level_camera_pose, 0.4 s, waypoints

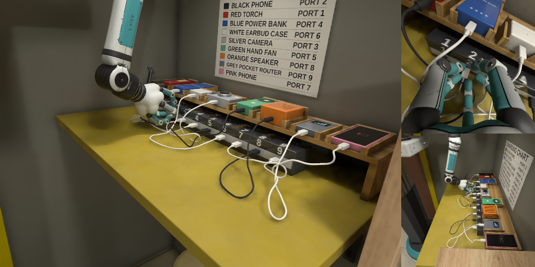R -95 252 909, 52 52 68, 44 52 -74, 29, tips 0 -22 146, 22 -7 146, 14 19 146, -13 18 146, -21 -8 146. Base. Camera 300, 2 34 94, 100 -5 0
R476563477552552568544552426029t500500500i500500500m500500500r500500500l500500500 B500500500

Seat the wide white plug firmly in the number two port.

R476564477552552568544552426015t500505498i492503497m495493497r504494497l508504497
